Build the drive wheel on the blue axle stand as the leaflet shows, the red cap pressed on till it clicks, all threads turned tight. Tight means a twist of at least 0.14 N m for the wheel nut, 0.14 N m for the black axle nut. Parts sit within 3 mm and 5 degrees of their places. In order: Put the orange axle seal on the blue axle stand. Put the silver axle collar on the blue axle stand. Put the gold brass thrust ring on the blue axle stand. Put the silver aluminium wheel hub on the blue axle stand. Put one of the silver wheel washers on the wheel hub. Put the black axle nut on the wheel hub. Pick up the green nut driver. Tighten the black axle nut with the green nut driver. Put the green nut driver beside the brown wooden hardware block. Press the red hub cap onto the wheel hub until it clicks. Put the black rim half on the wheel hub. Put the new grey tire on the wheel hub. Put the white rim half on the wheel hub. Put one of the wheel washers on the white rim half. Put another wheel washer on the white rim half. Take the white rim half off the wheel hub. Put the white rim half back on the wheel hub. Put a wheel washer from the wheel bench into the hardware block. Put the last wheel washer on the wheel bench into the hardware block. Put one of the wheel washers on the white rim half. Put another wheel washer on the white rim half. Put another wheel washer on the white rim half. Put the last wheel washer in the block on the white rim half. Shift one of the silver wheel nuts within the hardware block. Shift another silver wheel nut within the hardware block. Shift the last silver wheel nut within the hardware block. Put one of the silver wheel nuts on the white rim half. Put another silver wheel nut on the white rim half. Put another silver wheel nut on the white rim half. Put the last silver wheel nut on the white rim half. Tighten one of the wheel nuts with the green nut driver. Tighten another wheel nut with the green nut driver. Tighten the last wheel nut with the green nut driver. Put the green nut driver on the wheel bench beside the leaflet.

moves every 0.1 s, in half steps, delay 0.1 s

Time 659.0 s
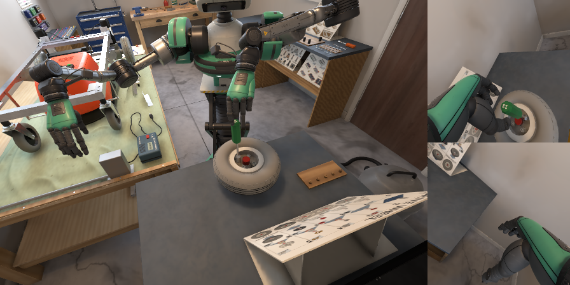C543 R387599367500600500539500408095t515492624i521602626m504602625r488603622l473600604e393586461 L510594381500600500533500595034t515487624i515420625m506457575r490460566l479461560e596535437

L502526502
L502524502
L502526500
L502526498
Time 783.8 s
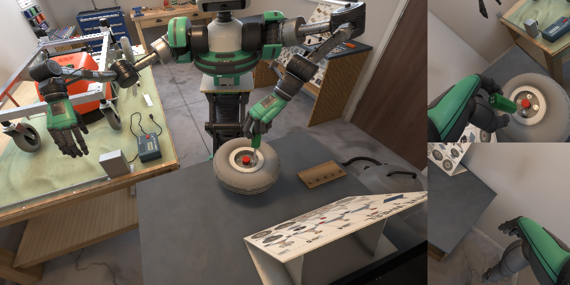C543 R387599367500600500539500408095t515492624i521602626m504602625r488603622l473600604e393586461 L528605373501600501591499542039t515480624i524426625m506427625r490460565l478461560e608545440

L498500502500420502500
L500500500500420500500e468448508
L500500500500414500500e480488490
L500500500500406500500e482516470
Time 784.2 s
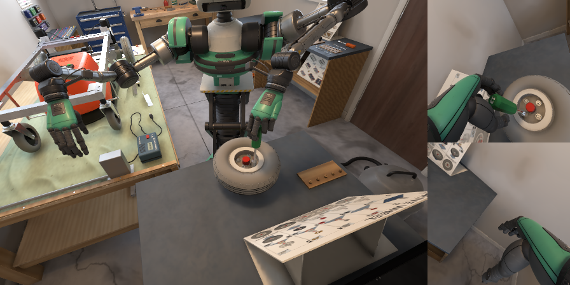C543 R387599367500600500539500408095t515492624i521602626m504602625r488603622l473600604e393586461 L528606374500600501552500585039t515480624i524426625m506427625r490460566l479461560e604532445

L500498498500400500500e467518458
L498500498500394500500
L498500500502392500500
L496500502502392500500
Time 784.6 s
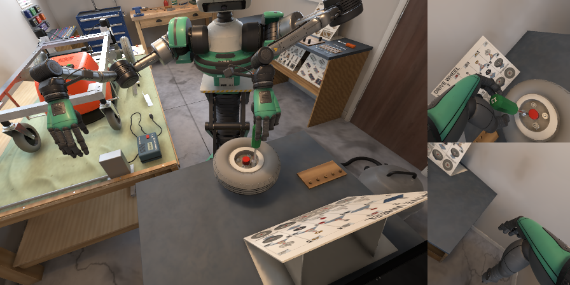C543 R388599367500600500539500408095t515492624i521602626m504602625r488603622l473600604e393587461 L528606373499600500485500599039t515480624i524426625m506427625r490460566l479461560e596534438

L498502502502392500500e405492459
L498502502502390500500
L500500502502390500500
L500502504502392500500e420524469
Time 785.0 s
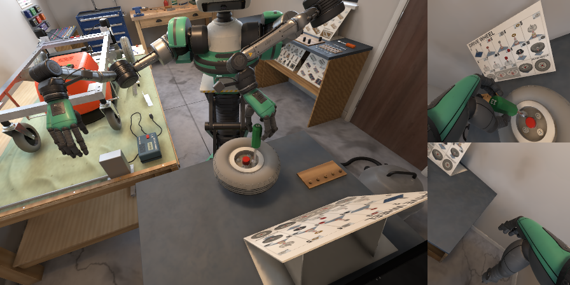C543 R387599367500600500539500408095t515492624i521602626m504602625r488603622l473600604e393586461 L528605373499600499420500561039t515480624i524426625m506427625r490460566l479461560e578532431

L498502502502420500500
L498500502502460500500
hold
hold
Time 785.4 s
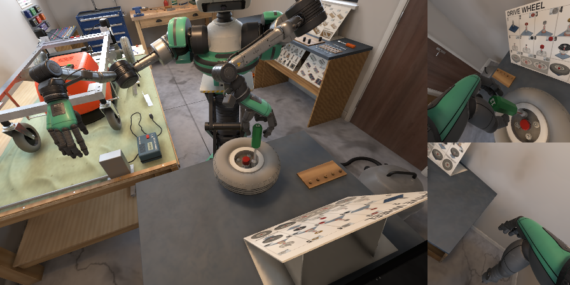C543 R387599366500600500539500408095t515492624i521602626m504602625r488603622l473600604e393586461 L527605373500600499400500509039t515480624i524426625m506427625r490460566l479461560e566536427

Li500499500
Lt500495500i500504500m500504500
hold
Lm501504500
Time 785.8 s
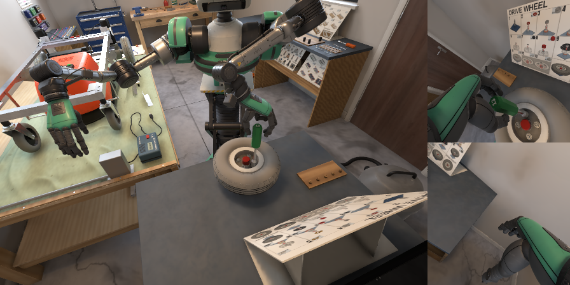C543 R387599367500600500539500408095t515492624i521602626m504602625r488603622l473600604e393586461 L528605374500600500400500509037t515479624i524426625m506428625r490460566l479461560e566536427

Lt500496500i500504500m501504500
Lt500496500m500504500
Lt500496500i500503500m500504500
Lt500501500i500499500m500504500
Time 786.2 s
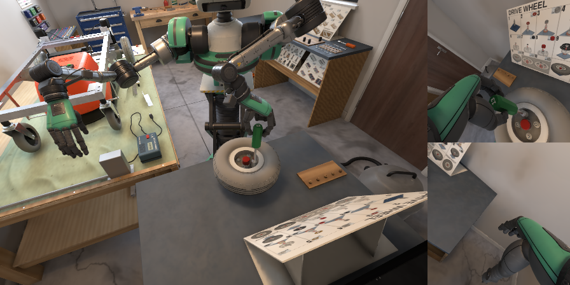C543 R387599367500600500539500408095t515492624i521602626m504602625r488603622l473600604e393586461 L528605374500600500400500509027t515474625i524432625m506433625r490460566l479461560e566536427

Lt500494499i500502500m500502500l500500499
Lt501485496i499506499m500504498r500500497l500500497
Lt501483495m499505497l501500497
L500500500500504500500t501486496i499507498r500500497
L500500500500510500500t501486497i499509498m500507498r500500497l501499497
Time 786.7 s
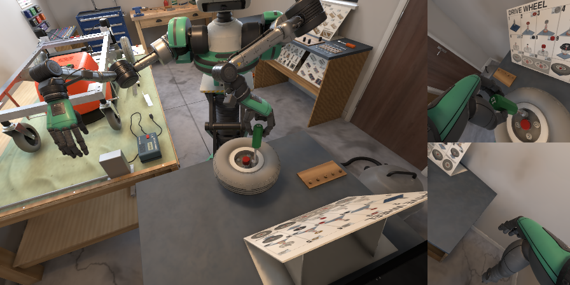C543 R387599367500600500539500408095t515492624i521602626m504602625r488603622l473600604e393586461 L528605374500600500400500509024t515472624i524432625m506434625r490460564l479461557e566536427

L500498500500534500500
L502498500500566500500t501486496r500500497
L502498500500588500500r500500497l500500498e562476527
L502498502498594500500t501484496l500500498
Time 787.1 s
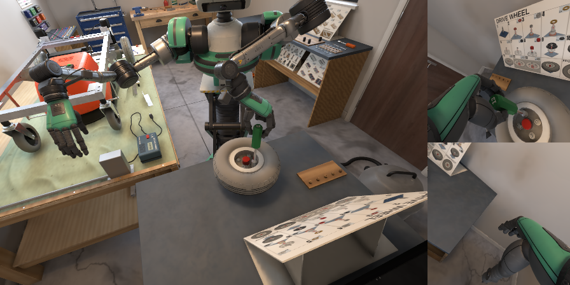C543 R387599366501600500539500408095t515492624i521602626m504602625r488603622l473600604e393586461 L527605373500600500406500533023t515472624i524432625m506435625r490460560l479460555e571534428

L502498502498596500500t502482494i499510497m499508497r500499498l500500498
L500498500500596500500t502480494i498511497m499509497r500499498l500499498e580496535
L500498500500572500500i498512497
L500498502498534500500r499499499
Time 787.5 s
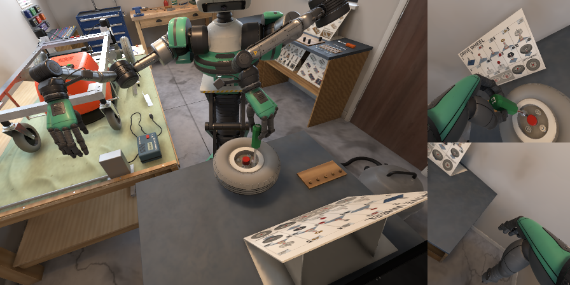C543 R387599367501600500539500408095t515492624i521602626m504602625r488603622l473600604e393587461 L528606373500600500448499585022t515471624i524432625m506436625r490459558l479460552e586532434

Ll500499499
hold
Lr500498499
hold
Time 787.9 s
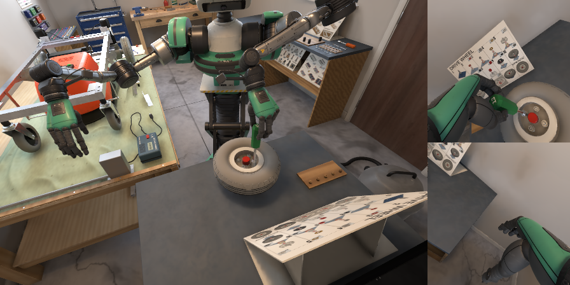C543 R387599367500600500539500408095t515492624i521602626m504602625r488603622l473600604e393586461 L528606374500600500461500592022t516471624i524432625m505436625r490458556l478458551e590532435

L502498500
L502496500
hold
hold
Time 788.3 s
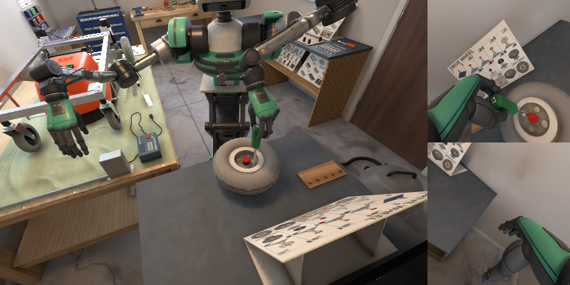C543 R387599367500600500539500408095t515492624i521602626m504602625r488603622l473600604e393586461 L528606374500600500461500592022t516471624i524432625m505436625r490457556l478458551e590532435

L500496500500540500500t500480493
L502496500500580500500
L504496500500600500500e578532537
L504496502500602500500
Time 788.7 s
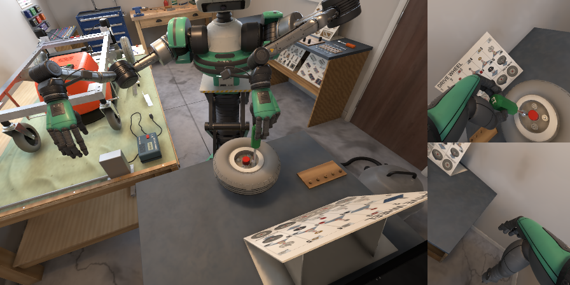C543 R387599366501600500539500408095t515492624i521602626m504602625r488603622l473600604e393586461 L528606373500600501495499600022t516471624i524432626m505436625r490457556l478458551e597535438

L500494502498598500500
L498494500498592500500
L500494500498564502500t496480493i499513496m501507497e522528508
L500494500498530502500
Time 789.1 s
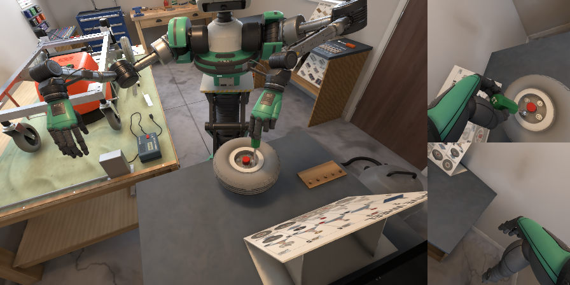C543 R387599366500600500539500408095t515492624i521602626m504602625r488603622l473600604e393586461 L528606373501600501557499582022t519471624i523431626m505437625r490457556l478458551e609543442

hold
Lt493480493
Lt496482495i498512497m500505498
Lt497492498i499505499m500502499
Lt500501500i501500500m500499500
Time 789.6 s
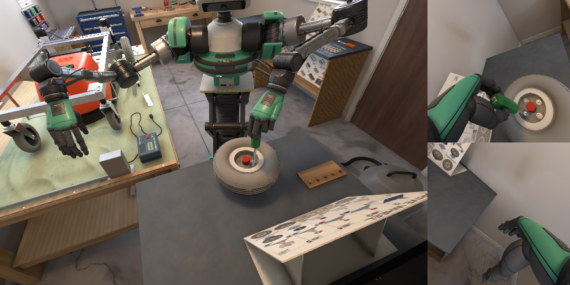C543 R387599366500600500539500408095t515492624i521602626m504602625r488603622l473600604e393586461 L528606373500600500562500578023t519472624i523431626m506437625r490457556l478458551e610544443

Li501499500
Lt500501500i500499500m500498500
Lt500501500i499498500m500498500
Lt500503500i500496500m500496500
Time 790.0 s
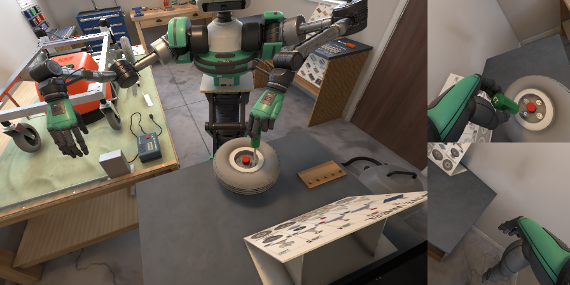C543 R387599367500600500539500408095t515492624i521602626m504602625r488603622l473600604e393586461 L528605373500600500563500578027t520474625i524429626m506435625r490457556l478458551e610544443

Lt497507500i500494500m500491500r500502504l500502504
Lt496506500i500497500l500501503
Li500501500m501496500r500502507l501502505
Lt498501500r500500504
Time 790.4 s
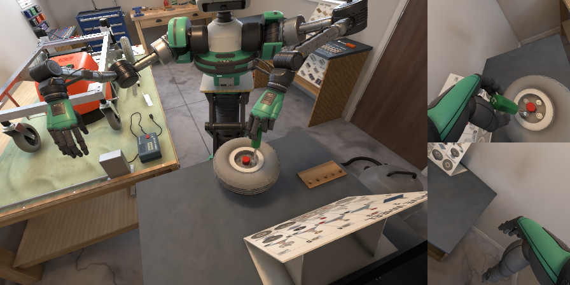C543 R387599367500600500539500408095t515492624i521602626m504602625r488603622l473600604e393586461 L528605373500600500563500578040t517480625i524424626m506426625r490459559l478459554e610544443

Lr500500504l500500502
Lt499500500r500500502l500500502
Lr500500502
Lr500500502l500500502
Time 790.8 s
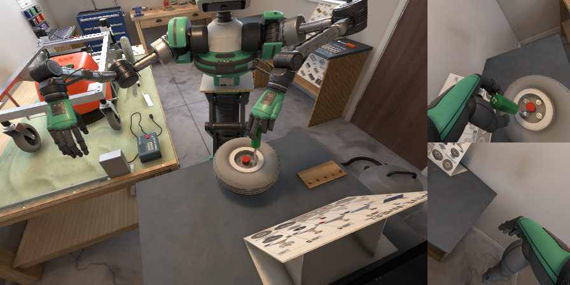C543 R387599367500600500539500408095t515492624i521602626m504602625r488603622l473600604e393586461 L528605373500600500563500578039t516480625i524426626m507426625r490459564l478460557e610544443

hold
Lr500501501l501500501
hold
L498500502
Ll500500501
hold
L500500500
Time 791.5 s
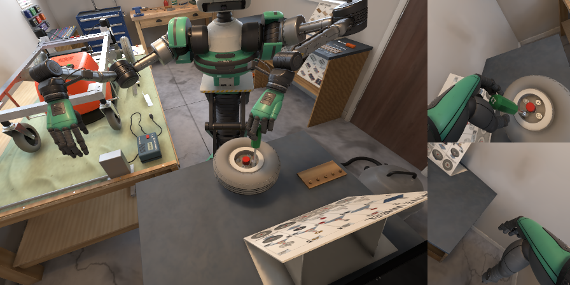C543 R387599367500600500539500408095t515492624i521602626m504602625r488603622l473600604e393586461 L528605374500600500563500578039t515480625i524426626m507426625r490460566l479461560e610544443

hold
L502500500500492500500
L500500500502466500500
L500498500500450500500
L500498500500464500500
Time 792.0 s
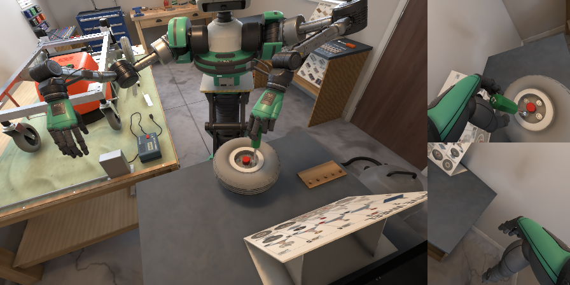C543 R387599367500600500539500408095t515492624i521602626m504602625r488603622l473600604e393586461 L528605373500600501555500584039t515480625i524426626m507426625r490460566l479461560e609543443

hold
L500500500500498500500
hold
hold
